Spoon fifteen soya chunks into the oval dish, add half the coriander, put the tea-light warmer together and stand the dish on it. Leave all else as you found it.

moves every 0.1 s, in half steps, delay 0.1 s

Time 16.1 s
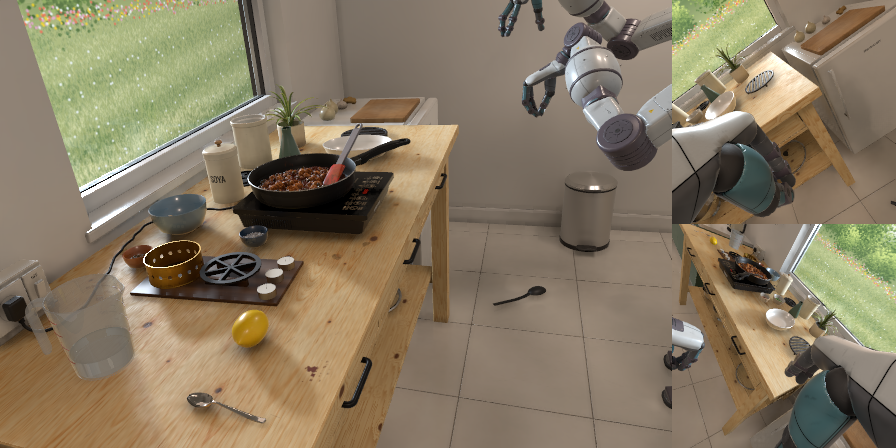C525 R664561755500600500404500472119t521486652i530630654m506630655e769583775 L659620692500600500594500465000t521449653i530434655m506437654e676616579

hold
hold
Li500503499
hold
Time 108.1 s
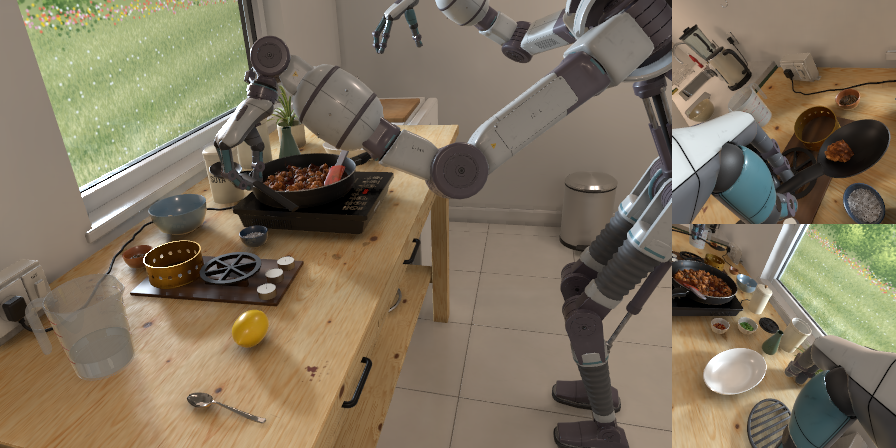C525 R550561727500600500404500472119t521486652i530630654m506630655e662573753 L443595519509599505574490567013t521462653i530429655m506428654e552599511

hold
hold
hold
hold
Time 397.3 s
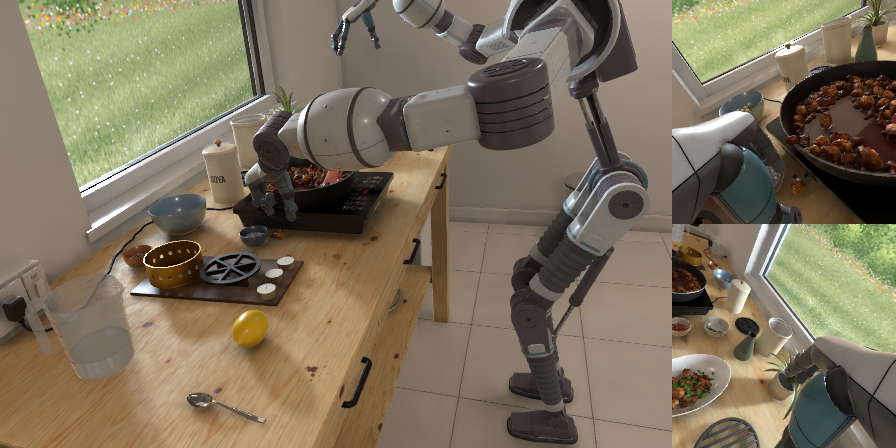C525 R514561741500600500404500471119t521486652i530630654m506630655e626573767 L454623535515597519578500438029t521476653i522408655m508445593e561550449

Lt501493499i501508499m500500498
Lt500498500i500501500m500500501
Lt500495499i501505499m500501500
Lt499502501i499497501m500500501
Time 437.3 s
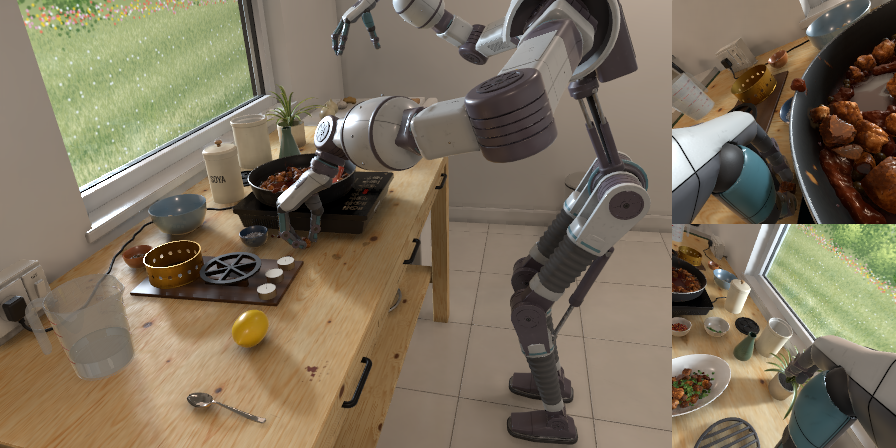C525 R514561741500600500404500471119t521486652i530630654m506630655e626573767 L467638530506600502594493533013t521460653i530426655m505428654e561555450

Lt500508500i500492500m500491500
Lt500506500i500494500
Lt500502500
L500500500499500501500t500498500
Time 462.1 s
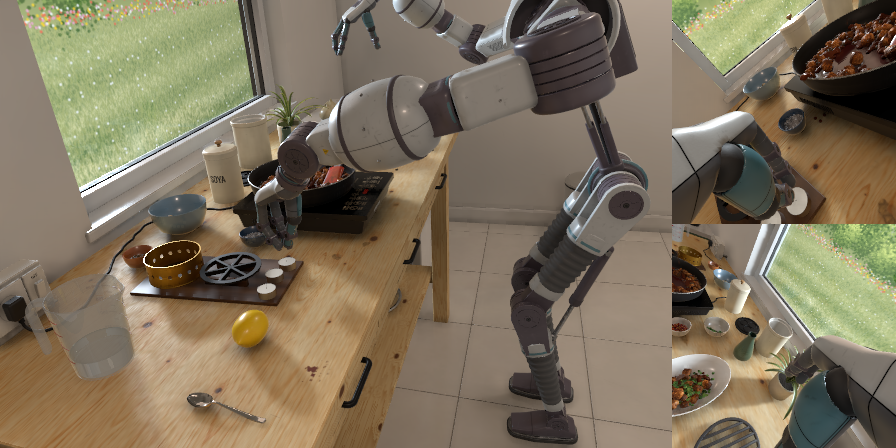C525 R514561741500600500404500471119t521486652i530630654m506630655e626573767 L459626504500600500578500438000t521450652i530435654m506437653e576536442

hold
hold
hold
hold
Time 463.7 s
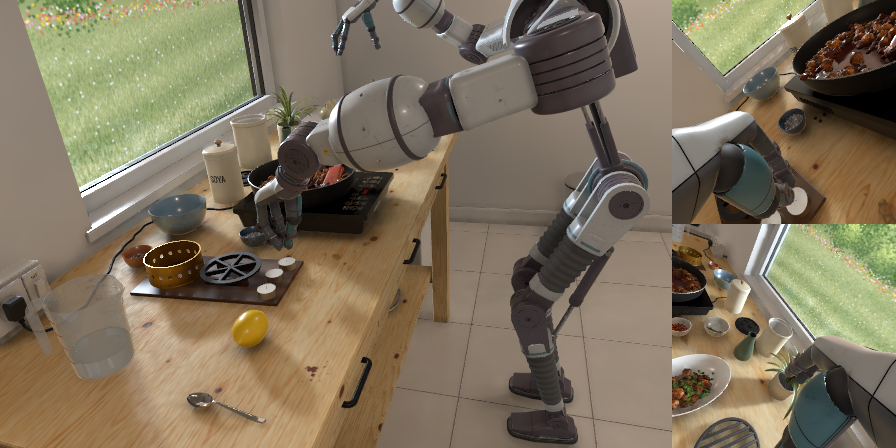C525 R514561741500600500404500471119t521486652i530630654m506630655e626573767 L459626504500600500578500438000t521450653i530435654m506437653e576536442

hold
hold
hold
hold
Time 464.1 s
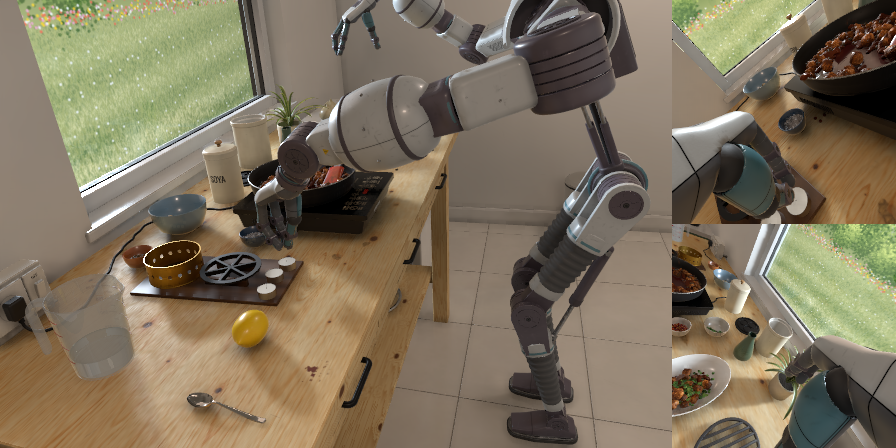C525 R514561741500600500404500471119t521486652i530630654m506630655e626573767 L459626504500600500578500438000t521450653i530435654m506437653e576536442

Lt500498499
hold
L501500499i500502500
L504500496t500505500i500494501m500493501
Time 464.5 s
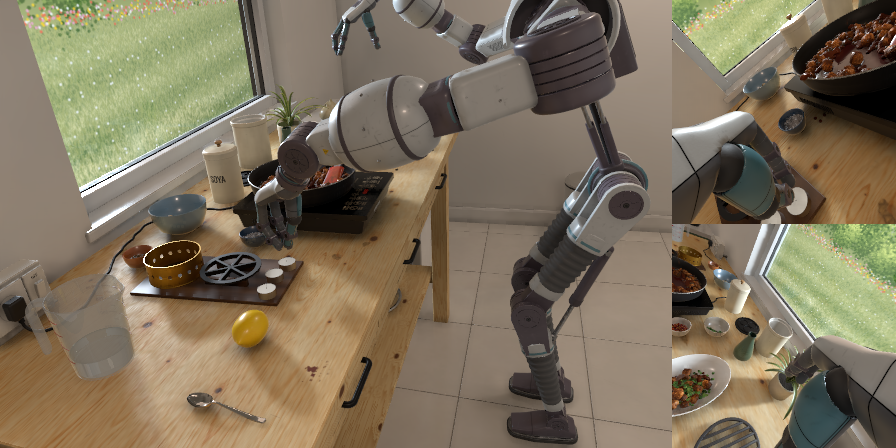C525 R514561741500600500404500471119t521486652i530630654m506630655e626573767 L459626504500600500578500438000t521450652i530435654m506437653e576536442

L506502494t500518501i500487500m500485501
L504502496t501525501i500476500m500472501
Lt501522500i500482499m500478500
Li500484500m500485500
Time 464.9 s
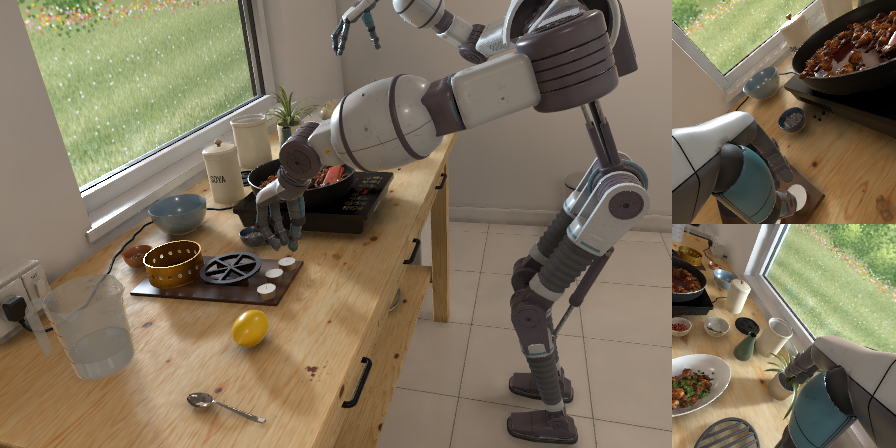C525 R514561741500600500404500471119t521486652i530630654m506630655e626573767 L460626504500600500578500438032t521469654i530418655m506416655e577536441

Lt500505500
hold
L500502500
L500516500
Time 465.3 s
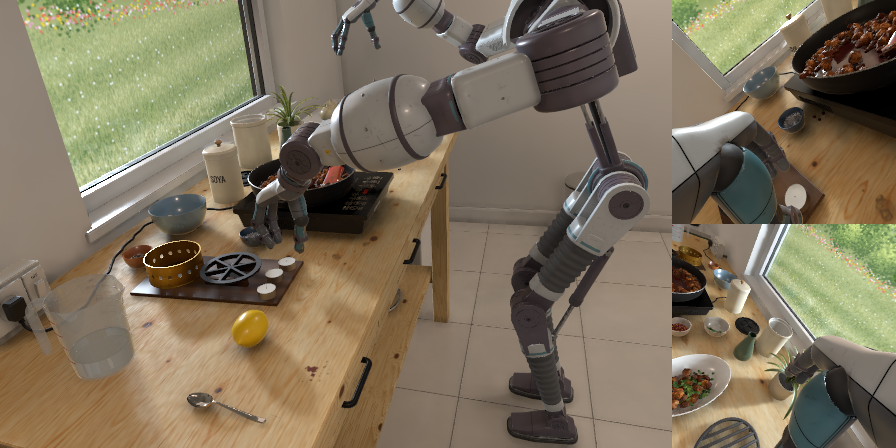C525 R514561741500600500404500471119t521486652i530630654m506630655e626573767 L460626504500600500578500438050t521477653i530407655m506407654e577536441

L500532500
L500536500
L500530500
L500526500
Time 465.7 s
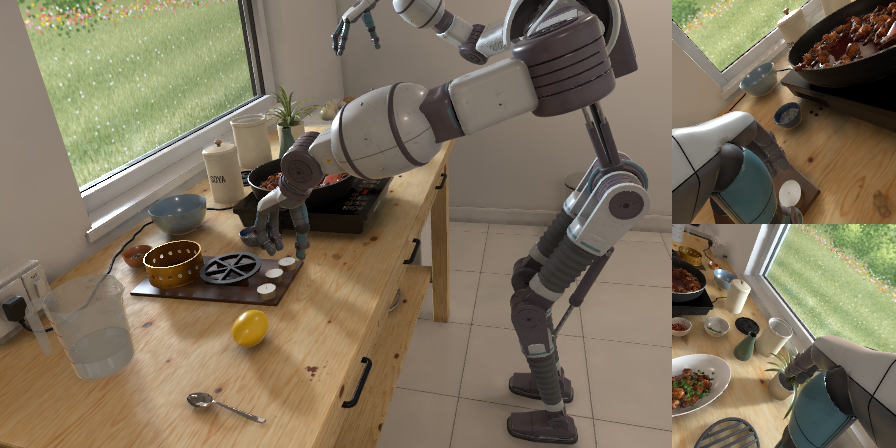C525 R514561741500600500404500471119t521486652i530630654m506630655e626573767 L460632504500600500578500438050t521477653i530407655m506407654e575538442

L500524500
L500514500
hold
hold
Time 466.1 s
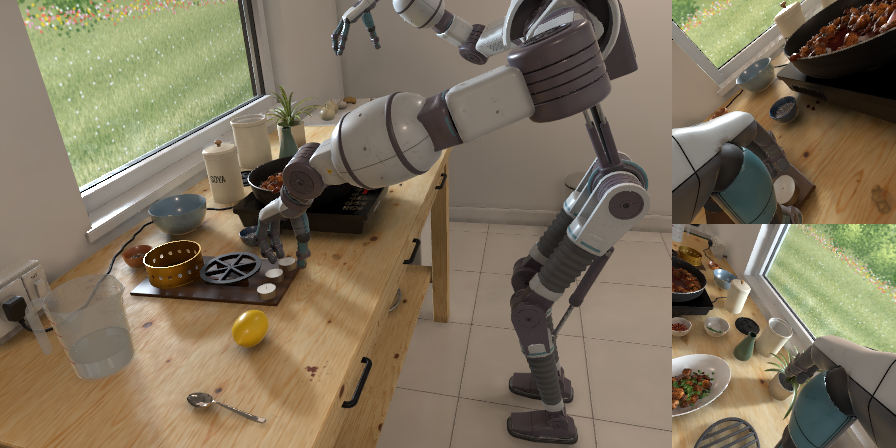C525 R514561741500600500404500471119t521486652i530630654m506630655e626573767 L460636504500600500578500438050t521477653i530407655m506407654e575539442

hold
hold
hold
hold
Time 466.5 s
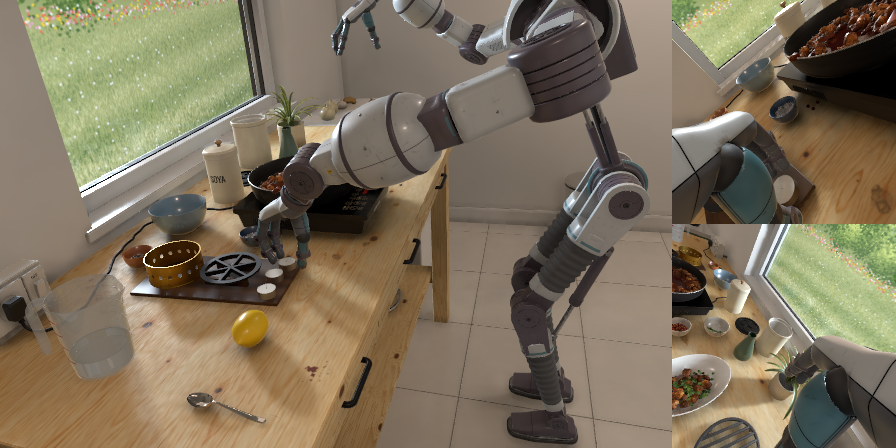C525 R514561741500600500404500471119t521486652i530630654m506630655e626573767 L460636504500600500578500438050t521477653i530407655m506407654e575539442

hold
L500504500
L500506500
L500510500
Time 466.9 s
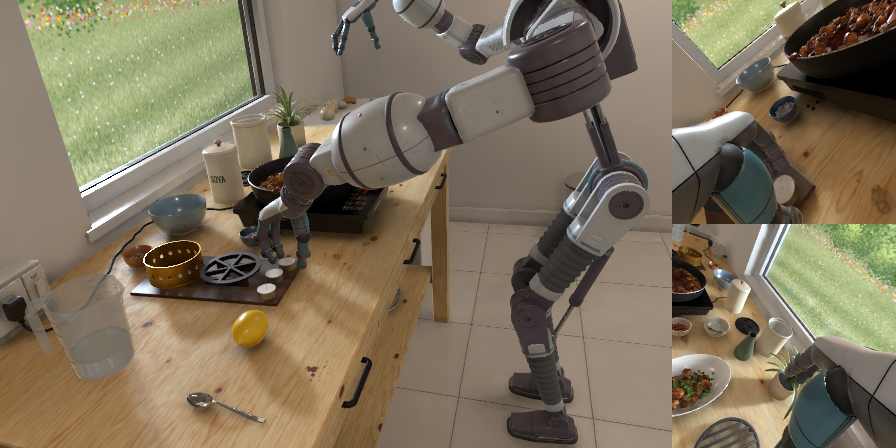C525 R514561741500600500404500471119t521486652i530630654m506630655e626573767 L460636504500600500578500438050t521477653i530407655m506407654e574539442

L500510500
L500510500
L500510500
L500500500
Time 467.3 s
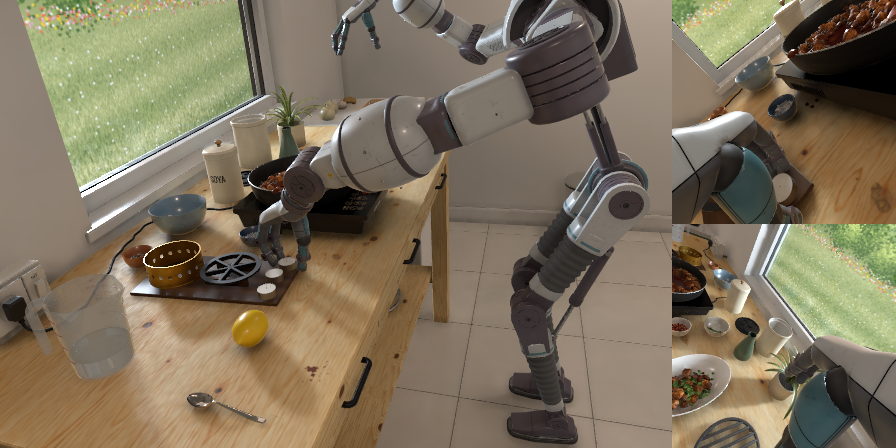C525 R514560741500600500404500471119t521486652i530630654m506630655e626573767 L460638504500600500578500438050t521477653i530408654m506407654e574540442

hold
hold
L500500500
hold
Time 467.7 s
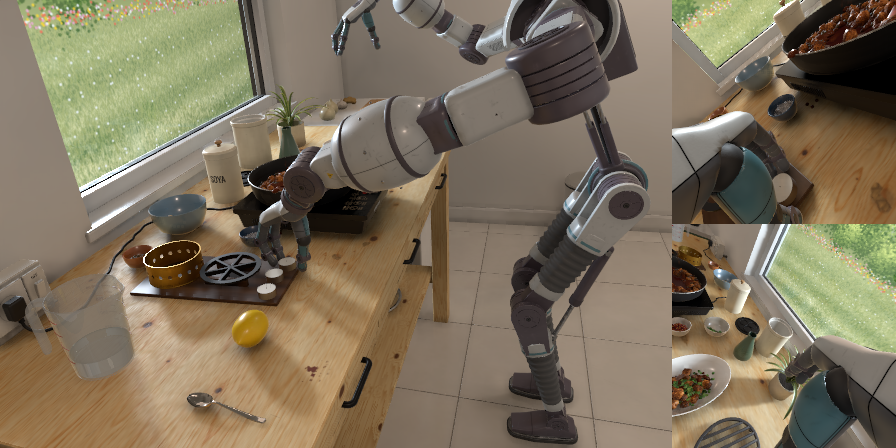C525 R514561741500600500404500471119t521486652i530630654m506630655e626573767 L460638504500600500578500438050t521477653i530407655m506407654e574540442

hold
hold
hold
hold
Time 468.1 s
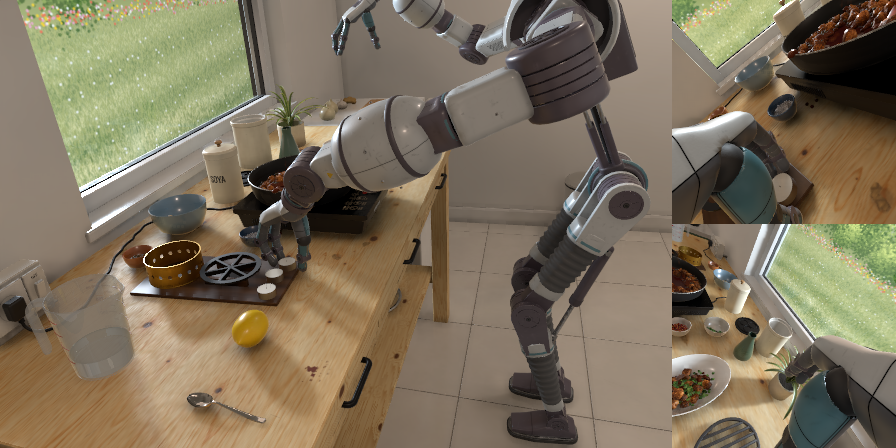C525 R514561741500600500404500471119t521486652i530630654m506630655e626573767 L460638504500600500578500438050t521477653i530407655m506407654e574540442

hold
hold
hold
hold
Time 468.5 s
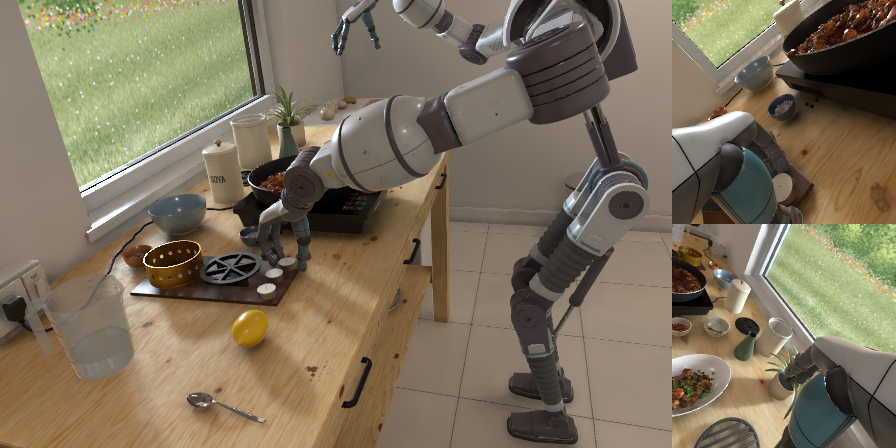C525 R514561741500600500404500471119t521486652i530630654m506630655e626573767 L460638504500600500578500438050t521477653i530407655m506407654e574540442

hold
hold
hold
hold
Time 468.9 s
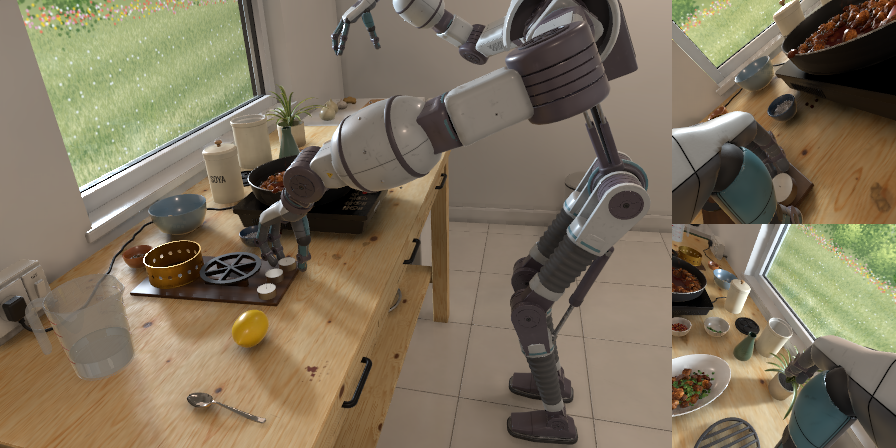C525 R514561741500600500404500471119t521486652i530630654m506630655e626573767 L460638504500600500578500438050t521477653i530407655m506407654e574540442

hold
hold
L501498499t500496500i500501500m500501500
L501496499t500493500i500505500m500504500
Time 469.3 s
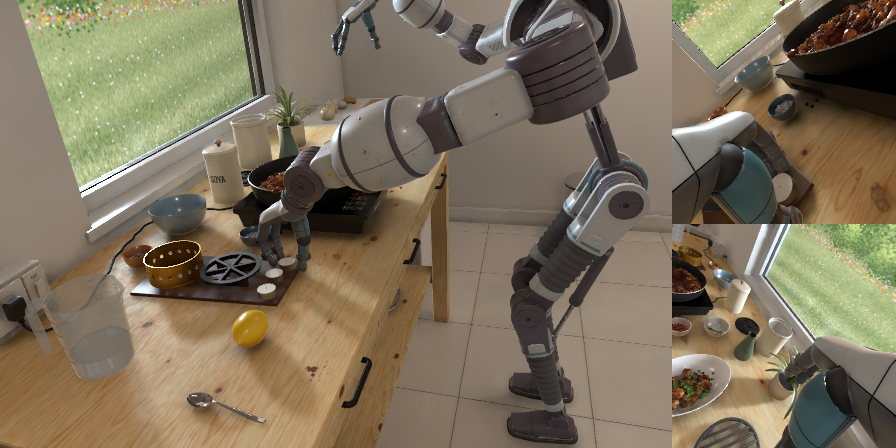C525 R514561741500600500404500471119t521486652i530630654m506630655e626573767 L460638504500600500578500438050t521477653i530407655m506407654e574539442

Lt500493500m500505500
Lt500495500i500505500m500505500
Lt500496500i500505500m500505500
Lt500496500i500505500m500505500
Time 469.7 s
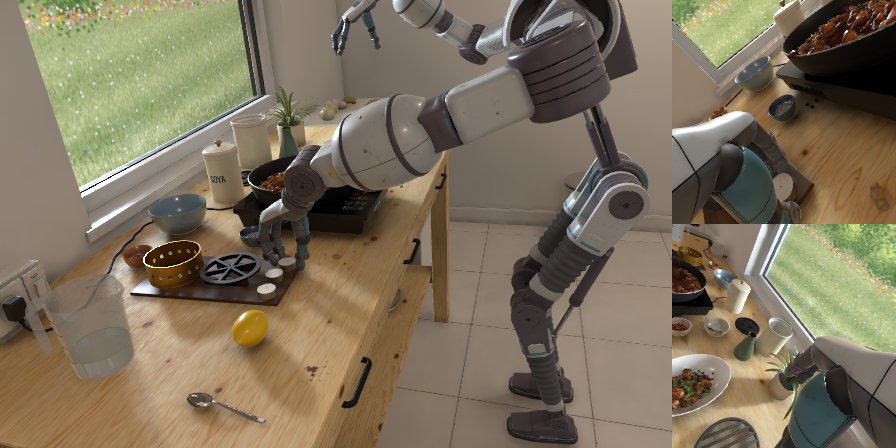C525 R514561741500600500404500471119t521486652i530630654m506630655e626573767 L460637504500600500578500438037t522470653i530413655m506412654e575539442

Lt500496500i500505500m500505500
Lt499500500i500505500m500505500
Lt500497499i500502499m500500499
L500498500t500492498i500504499m500501499
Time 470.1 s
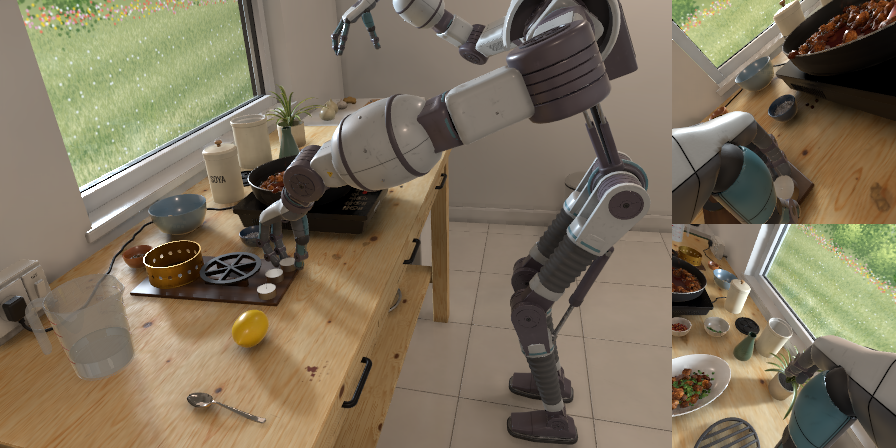C525 R514561741500600500404500471119t521486652i530630654m506630655e626573767 L460637504500600500578500438032t521469654i530417655m506417655e574539442

L500480500t501486497i500505498m500501499
L500458500m500503499
L500450500i500507498m500504499
L500456500
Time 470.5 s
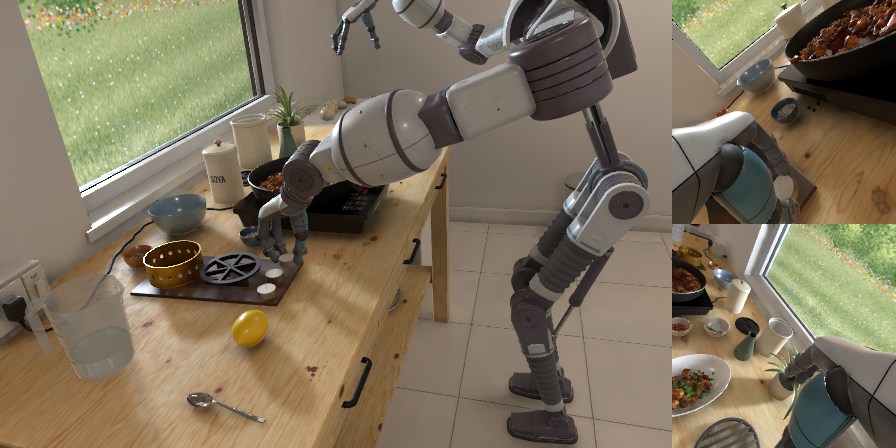C525 R514561741500600500404500471119t521486652i530630654m506630655e626573767 L460632504500600500578500438030t521466653i530417654m506415654e576537442

L500476500499500499500
hold
L499500501
hold
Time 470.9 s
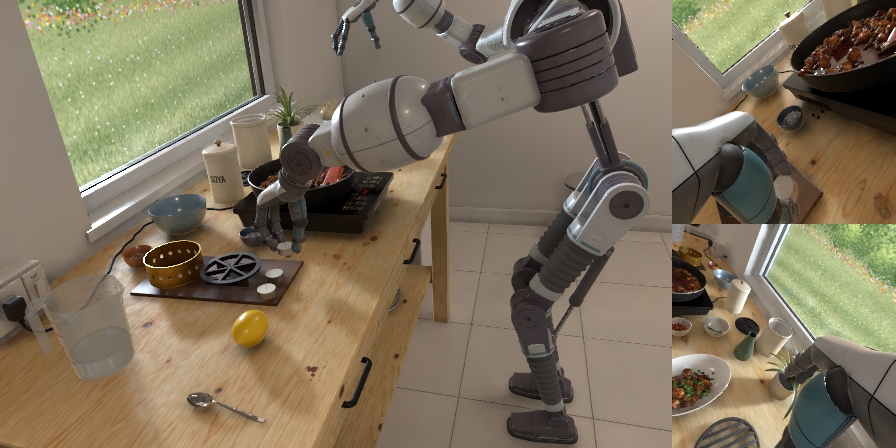C525 R514561741500600500404500471119t521486652i530630654m506630655e626573767 L460627503500600499578499438030t521466653i530417654m505416654e577536442

hold
hold
hold
hold
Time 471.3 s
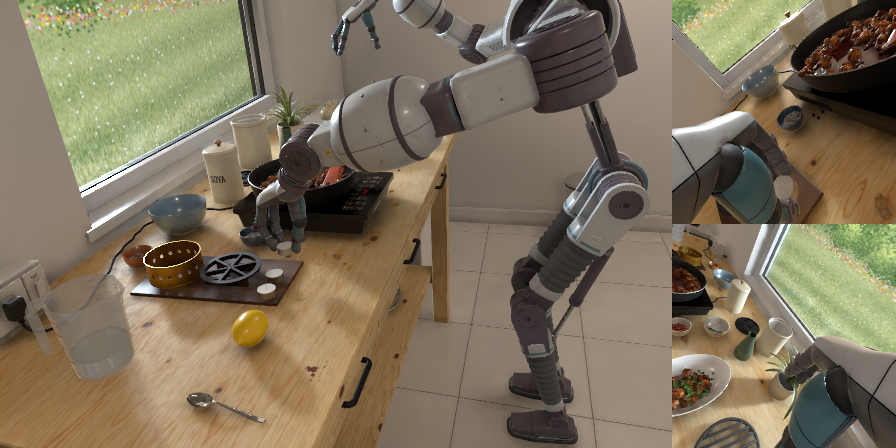C525 R514561741500600500404500471119t521486652i530630654m506630655e626573767 L460627504500600499578499438030t521466653i530417654m505416654e577536442

hold
hold
hold
hold
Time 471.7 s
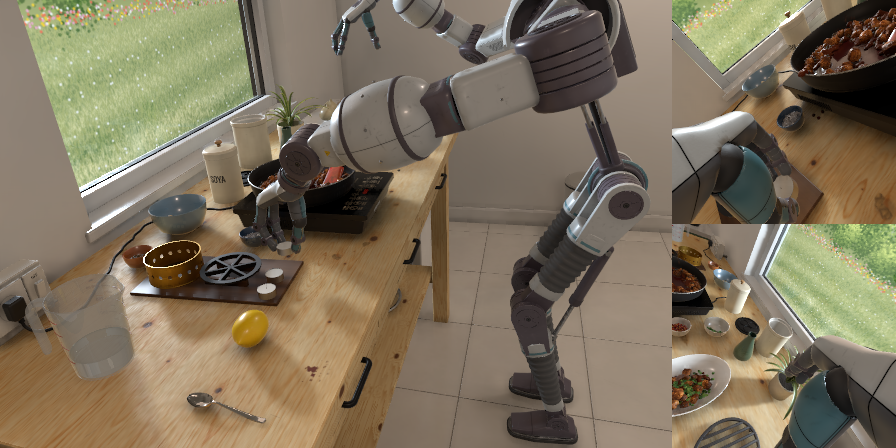C525 R514561741500600500404500471119t521486652i530630654m506630655e626573767 L460627504500600499578499438030t521466653i530417654m505416654e577536442

hold
hold
hold
hold
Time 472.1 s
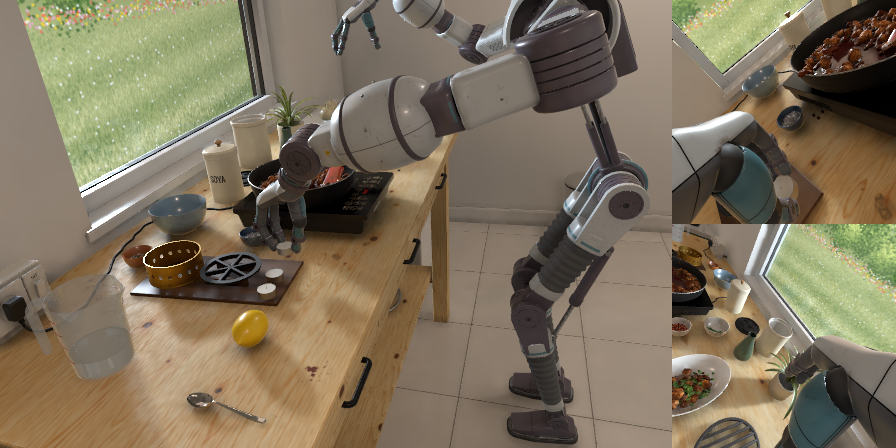C525 R514561741500600500404500471119t521486652i530630654m506630655e626573767 L460627504500600499578499438030t521466653i530417654m505416654e577536442

hold
hold
hold
hold
